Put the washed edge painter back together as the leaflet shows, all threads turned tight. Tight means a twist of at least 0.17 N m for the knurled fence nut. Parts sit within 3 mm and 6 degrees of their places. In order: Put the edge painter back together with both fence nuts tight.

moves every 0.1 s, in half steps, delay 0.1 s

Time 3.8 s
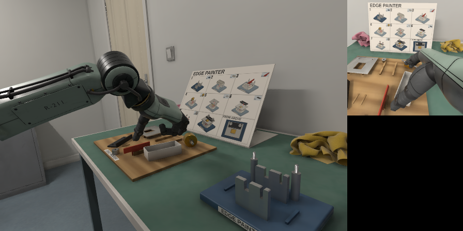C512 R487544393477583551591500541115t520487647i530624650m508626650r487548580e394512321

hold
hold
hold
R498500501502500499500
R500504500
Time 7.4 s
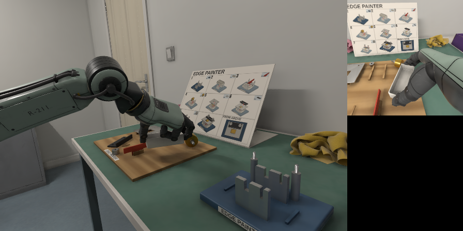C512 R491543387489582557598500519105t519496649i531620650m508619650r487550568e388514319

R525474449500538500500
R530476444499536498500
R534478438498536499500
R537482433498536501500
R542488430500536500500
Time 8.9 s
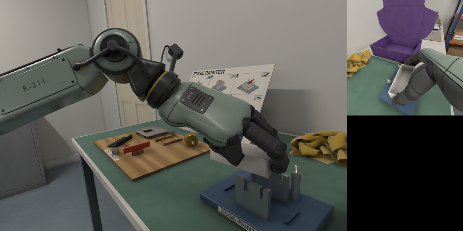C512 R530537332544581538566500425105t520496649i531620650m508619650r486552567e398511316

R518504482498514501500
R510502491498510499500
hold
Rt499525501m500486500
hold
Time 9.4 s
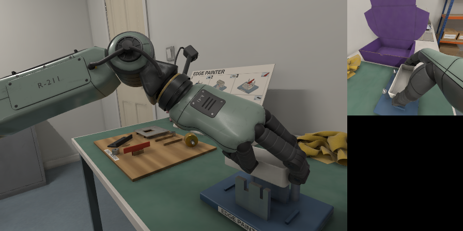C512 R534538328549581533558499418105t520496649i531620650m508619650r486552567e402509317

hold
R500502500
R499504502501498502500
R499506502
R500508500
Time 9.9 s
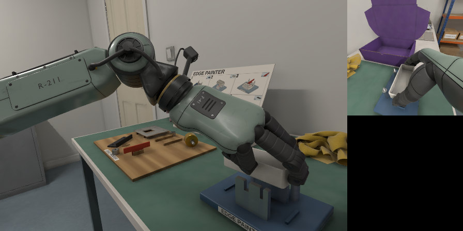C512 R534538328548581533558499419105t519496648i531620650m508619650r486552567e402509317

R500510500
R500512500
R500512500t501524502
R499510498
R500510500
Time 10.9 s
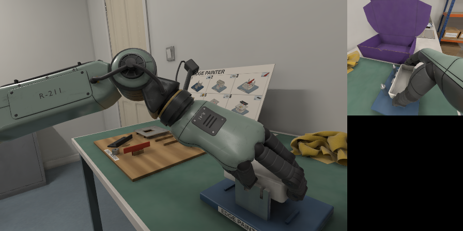C512 R534544328547581533558499419105t519495648i531619650m508619650r486552567e402509317

R500510500
R500510500
R498510499
R498510499t502525502
R500510500
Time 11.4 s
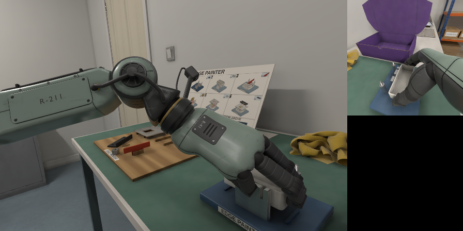C512 R534547328548581533558499419105t519495648i531619650m508619650r486552567e401509317

R500512500
R500510500
R500510500
R500512500
R500510500
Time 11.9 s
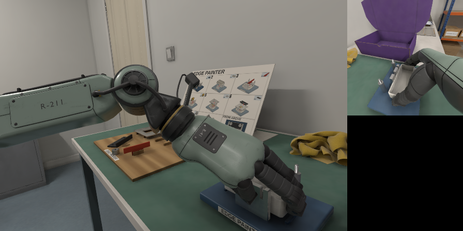C512 R534551328547581533558499419105t520495649i531619650m508619650r486552567e401509317

R500510500
R498510501
hold
hold
Rt501522502i500490502m500488500
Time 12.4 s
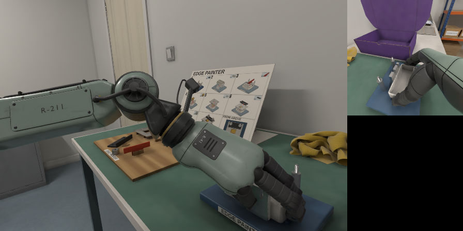C512 R534553328548581533558499419106t520495648i531620650m508620650r486552567e401510317

Rt500510501i500496501m500494500
Rt500499500i499500500m500500501
Ri500501500m500501500
hold
Rt500500501m500501500
Rt500499500i500501500m500502500
Rt500494499i500502500m500505500r500499502
Rt500493498i500503499r500498506
Rt500495499
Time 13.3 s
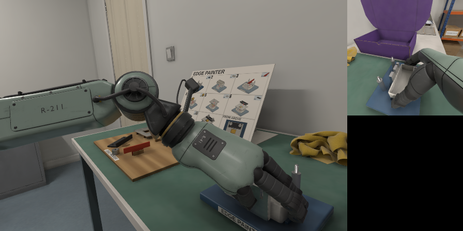C512 R534553328548581533558499419115t520489648i531624650m508625650r486551569e401510317

Rt500499500r501499507
Ri500503499r501499506
Rr500499505
Ri500504499r500499503
Ri500502499
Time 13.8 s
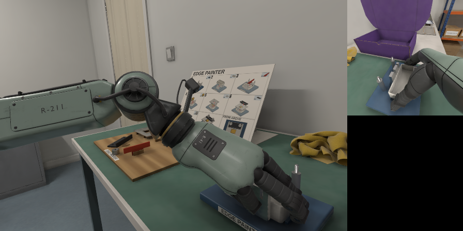C512 R534553328548581533558499419115t519487647i531624650m508626650r486549578e401510317

hold
hold
R500486500
R499470502
R494458510502500499500
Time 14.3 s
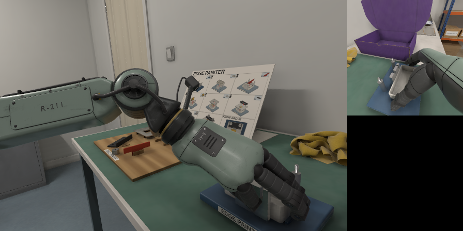C512 R534551328548581533558499419115t519487647i531626649m508626650r487548579e401510317

R491454521502500501500
R489464534
R487480543
R490496536
R493502527498500499500
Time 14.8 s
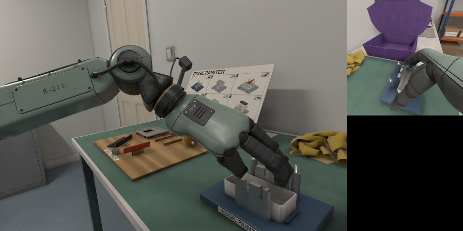C512 R531542336547581534558500419115t519487647i531626649m508626650r487548579e400510319

R496502514
hold
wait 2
Ri499500500m500498500
Ri496500500m499480498
Ri493500500m498445482
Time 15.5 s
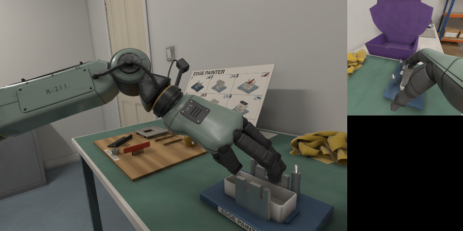C512 R530542339548581533558499419115t519487647i531626649m508626650r487548579e400510320

Ri492499500m499437458
Ri493499500m501452445
Rm502480459
Rm501494481
hold
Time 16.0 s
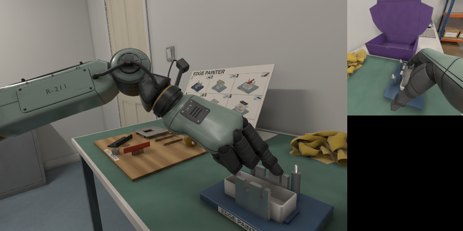C512 R530542339548581533558499419083t519487647i520625649m508554595r487548579e400510320

hold
Rt500502501i500498501m500500499
Rt500506502i500494502m500500498r500500499
Rt500501500i500499500m500500499r500500501
hold
Rm500500501r500500501
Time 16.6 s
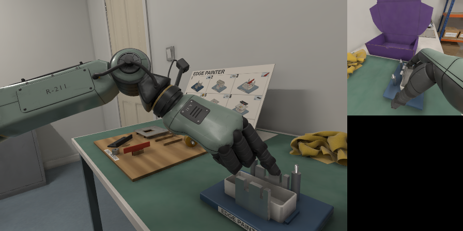C512 R530542339548581533558499419076t520491649i520620650m508552589r487548579e400510320

Rt500499500
hold
hold
R486498510t500507501i499500500
R471498521501500498500t500510501i499496500
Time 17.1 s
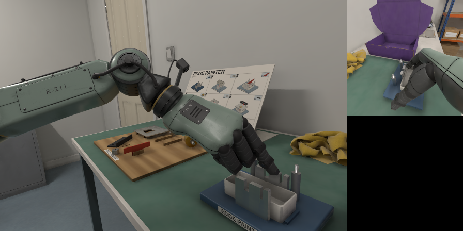C512 R530542339548581533558499419078t519488648i520618651m508552590r487548580e400510320

R455500532501500496500t500512500i500493499
R445500541503500495500t500511500i500492499
R436500552503500495500t500510500i500492499
R428500560503498495500t500510500i500491500
R426502563505498495500t500511500i500490500
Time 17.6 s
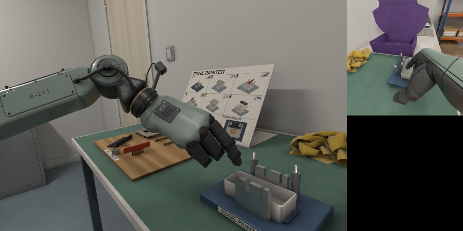C512 R517542348551579534558498418056t520505649i520608650m508552590r487548580e389514321

R427504564505500495500t500510500i500490500
R427504564503500495500t500509500i500489500
R427504566503500497500t500509500i500489500
R429504566503500497500t500509500i500489500
R430506568503498497500t500509500i501489500
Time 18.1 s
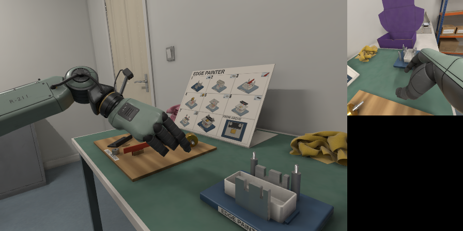C512 R497542366555575536557497418033t520520649i520592650m508552590r487548580e376516320

R430506568504498499500t500510500i501489500
R430504568504500499500t500510500i500495500
R432506569504500499500t500504500i500495500
R434508569506500498500t500504500i500496500
R442506560t500503499i500496499
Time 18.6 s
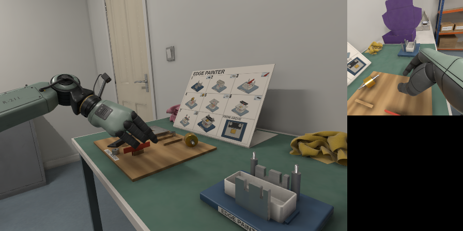C512 R478543385557572538557498418013t520533649i520579650m508552590r487548580e370517321

R453504549t501511497i502490497m500500497r500500497
R467504536502498501500t500502500i500499500m500501500r500500499
R479504527t500504499i500496499m500500499r500500499
R489502513502500499500t500508498i501492498m500500497r500501497
Rt499498501i499503501m500500501r500500501
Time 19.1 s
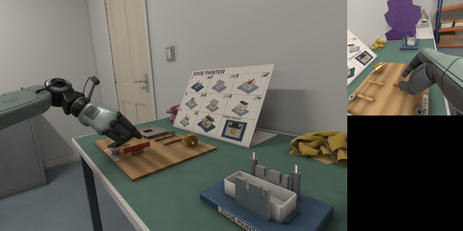C512 R467545398558571540557500418005t520539648i521573649m508553589r487548578e369517325

hold
hold
R500512500
R500526500i500501500
R500534500
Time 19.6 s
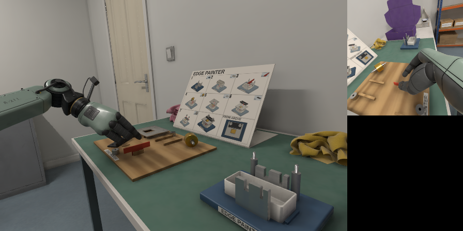C512 R466546398558570540557500418007t519537649i521575650m508553590r487548579e369517325

R500534500
R500528500
R500520500
R500510500
hold
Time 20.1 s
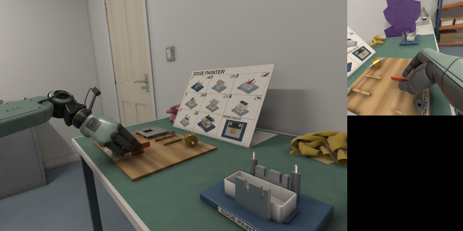C512 R466554398558570541557500418008t519537649i521575650m508553590r487548579e369517324

hold
Rt500505500i500497500
Rt500506499i500496500
Rt500506499i500496500
Rt501505500i501495500
Ri500495500
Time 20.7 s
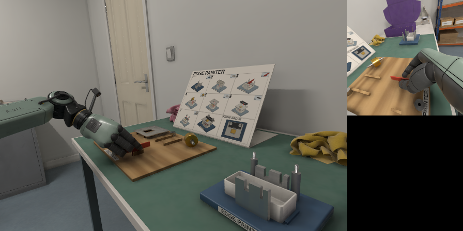C512 R466554398558570541557500418001t519542648i521572650m508553590r487548579e369517324

Rt500503500i500495500
Rt500504500i501495500
Rt500505500i501495500
Rt500502499i500498499
Rt501505498i501494498m500500498r500500498
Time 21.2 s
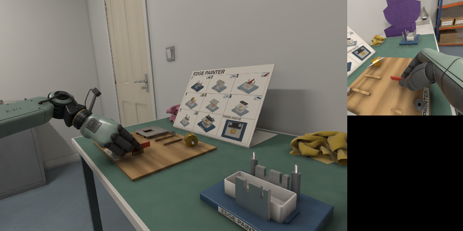C512 R466554398558570541557500418000t520546649i522566651m508553590r487548579e369517324

Rt501509496i502491496m500499496r500500496
Ri502490496
Rt501510497m500500496r500500496
Rm500500496r500500497
Rm500500496r500500497
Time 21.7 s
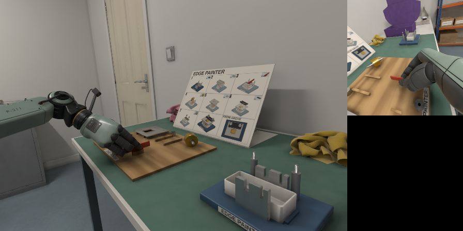C512 R466554398558570541557500418000t520547648i523565650m508552585r487548575e369517324

Rm500500496r500501497
hold
R500490500i501490497m500500496r500501497
R500474500
R508458491501500502500m500501497r500501497
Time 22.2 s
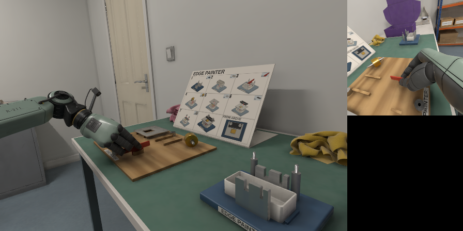C512 R466553398558570541557500418000t520547648i522565650m508552580r487549571e369517325

R521446479501502504500
R538444464501504504500
R556450449501506504500m500501499r500501499
R568458439502506506500
R573462436503506503500
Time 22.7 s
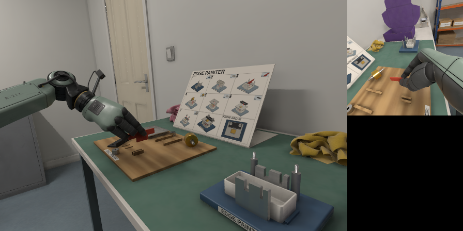C512 R474540390557572540555503416000t519547648i522565650m508554577r487551568e371517324

R575468433502506501500
R575474433501506502500
R575478433501506502500
R576482431502506501500
R575486429502506501500
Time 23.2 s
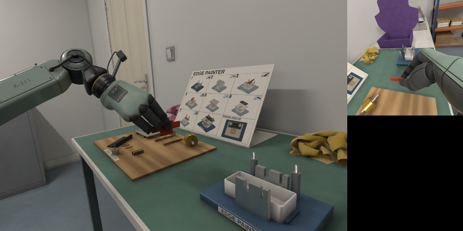C512 R495532372556573539551506414000t519547648i522565650m508554576r487551567e379515324

R573490427
R573496427500504500500
R572500425500506500500
R570506424502506499500
R568512425
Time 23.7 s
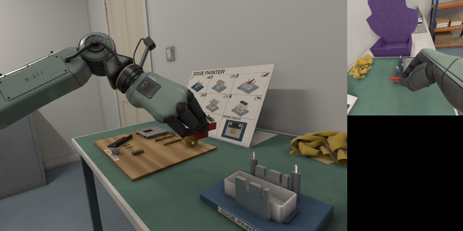C512 R515529351557573538547509412000t519547648i522565650m508554576r487551567e390513322

R568518425
R564526424500502500500
R555530430
R544530442499502498500
R531528456
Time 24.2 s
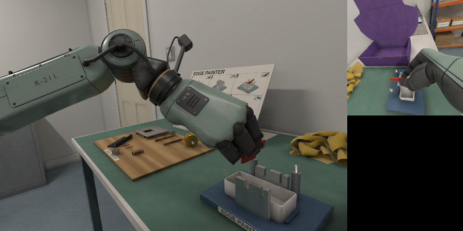C512 R533535330557573538546510412000t519547648i522565650m508554576r487551567e401510318

R519524472
R510518485
hold
hold
hold
